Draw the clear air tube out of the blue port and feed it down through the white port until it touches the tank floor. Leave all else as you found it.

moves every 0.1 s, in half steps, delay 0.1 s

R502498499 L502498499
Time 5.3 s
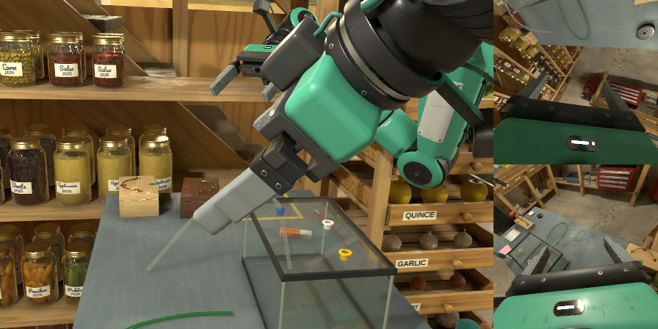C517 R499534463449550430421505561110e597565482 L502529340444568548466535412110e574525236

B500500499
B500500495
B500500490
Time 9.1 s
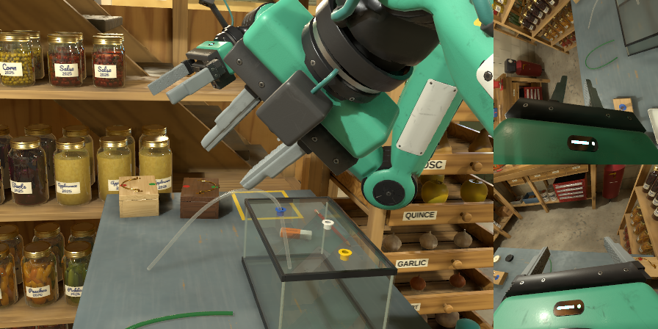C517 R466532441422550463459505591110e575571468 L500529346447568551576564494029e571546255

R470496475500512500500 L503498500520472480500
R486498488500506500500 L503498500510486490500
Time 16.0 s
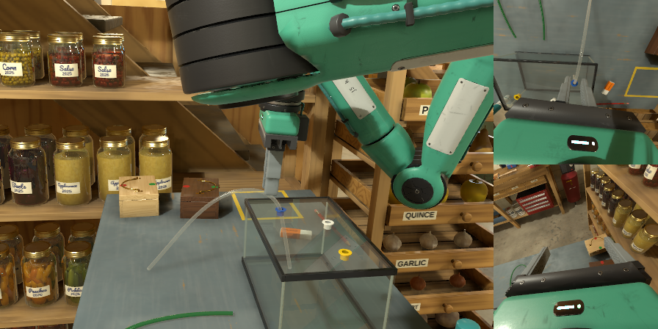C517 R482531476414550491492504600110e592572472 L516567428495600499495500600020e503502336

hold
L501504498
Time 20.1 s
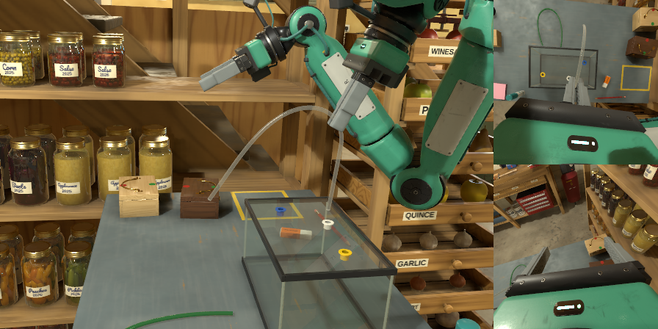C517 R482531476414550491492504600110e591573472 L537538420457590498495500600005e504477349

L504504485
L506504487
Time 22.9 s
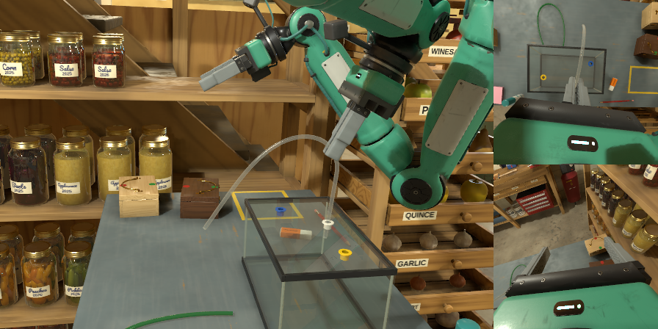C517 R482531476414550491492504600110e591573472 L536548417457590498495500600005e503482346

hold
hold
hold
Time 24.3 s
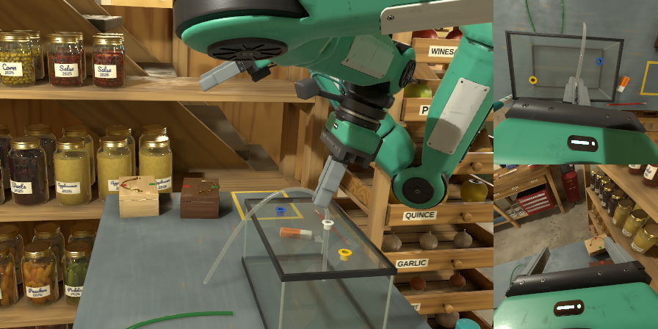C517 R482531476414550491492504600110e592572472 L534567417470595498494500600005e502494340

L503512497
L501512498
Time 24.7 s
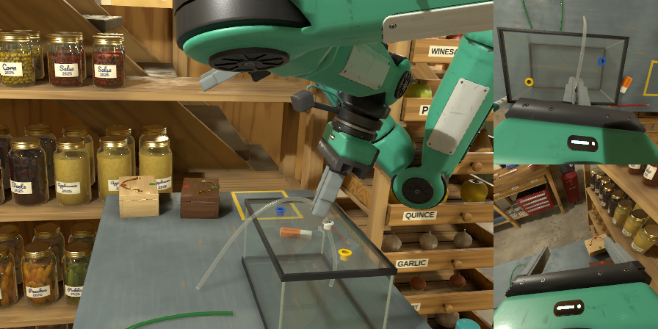C517 R482531476414550491492504600110e592572472 L534571417471596499494500600005e503496340

L500502497
hold
L500502497500500500519
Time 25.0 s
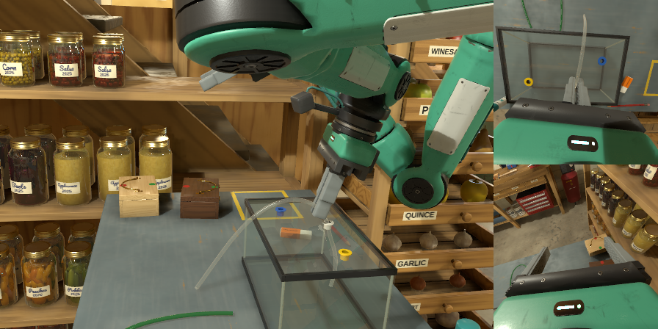C517 R482531476414550491492504600110e592572472 L534571417471596499495500600005e503496340

hold
hold
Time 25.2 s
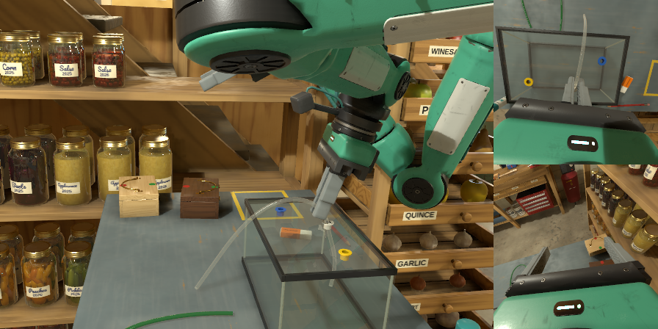C517 R482531476414550491492504600110e592572472 L534571417471596499495500600017e503496339

hold
L504494498500500500503
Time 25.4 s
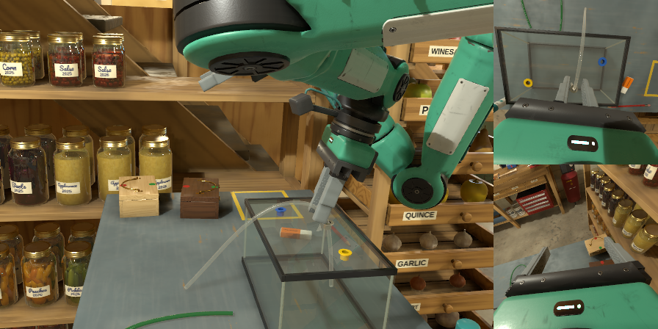C517 R481531476414550491492504600110e592572472 L533571417471596499495500600024e503496339

L504482498
L507468498500500500505
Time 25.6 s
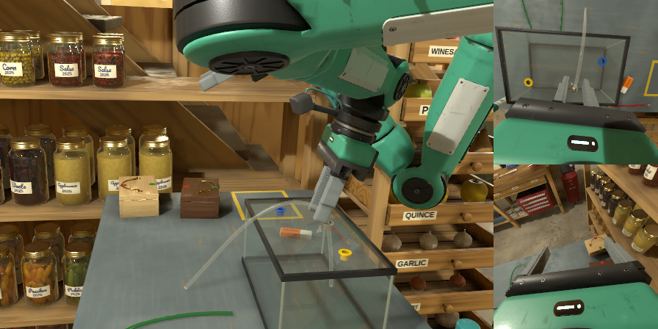C517 R482531476414550491492504600110e592572472 L534571417471596498495500600027e503496339

L511456499
L518446499500500500506
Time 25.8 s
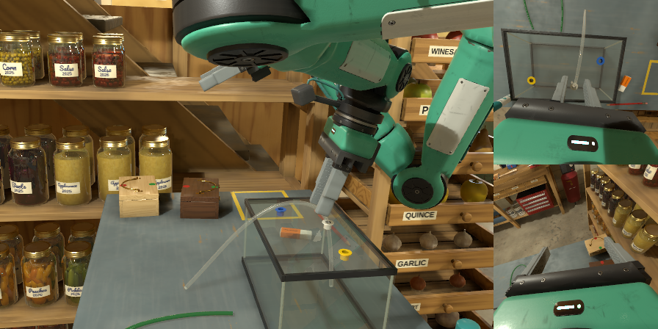C517 R482531476414550491492504600110e592572472 L534567417471596498495500600032e502495339

L527436501500500503500e499466514
L534430502500500503505e501462521
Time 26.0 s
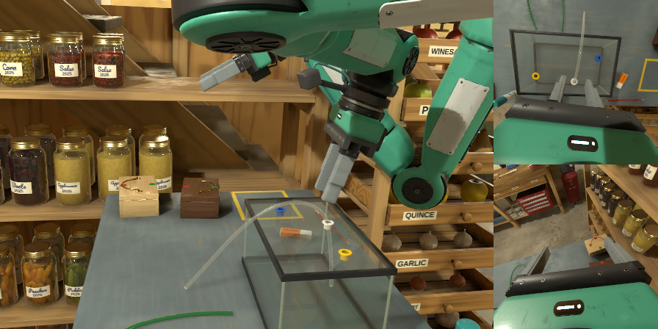C517 R482531476414550491492504600110e592572472 L536561417471596499494500600038e502492340

L536432500
L534440499499500502500
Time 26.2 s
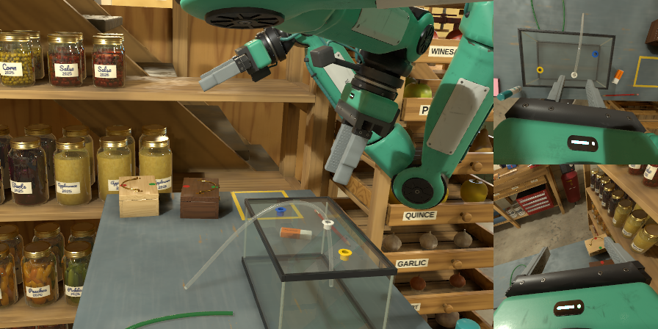C517 R482531476414550491492504600110e592572472 L540553417470595499495500600043e502488342

L524456499
L516470500
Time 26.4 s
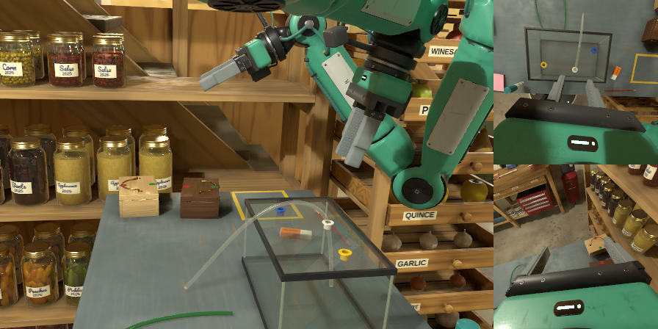C517 R482531476414550491492504600110e592572472 L543548417469595499495500600043e502485344

L508484499
L504494498500500500503
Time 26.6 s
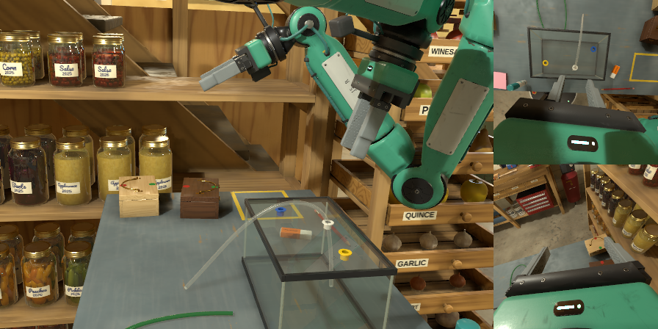C517 R482531476414550491492504600110e592572472 L544545417469595498495500600043e503484345

L503498497
hold
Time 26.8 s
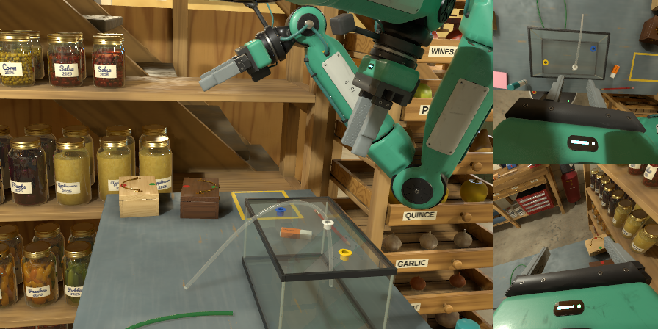C517 R482531476414550491492504600110e592572472 L544545417469595498495500600046e503484345

hold
hold
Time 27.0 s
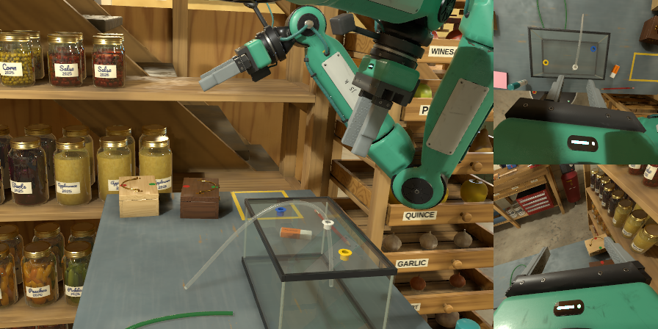C517 R482531476414550491492504600110e592572472 L544545417469595498495500600046e503484345

hold
hold
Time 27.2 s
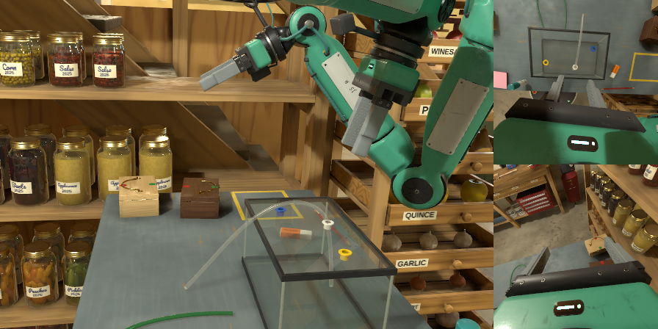C517 R482531476414550491492504600110e592572472 L544545417469595498495500600046e503484345

hold
hold
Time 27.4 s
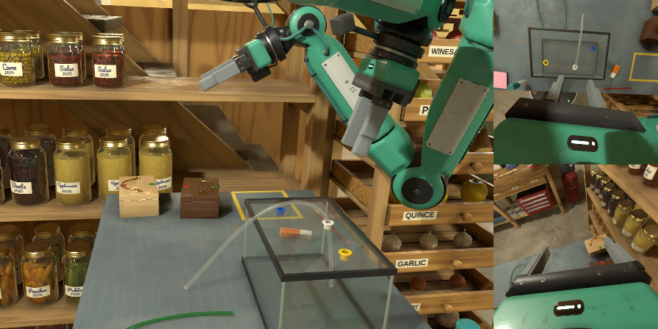C517 R482531476414550491492504600110e592572472 L544545417469595498495500600046e503484345

done
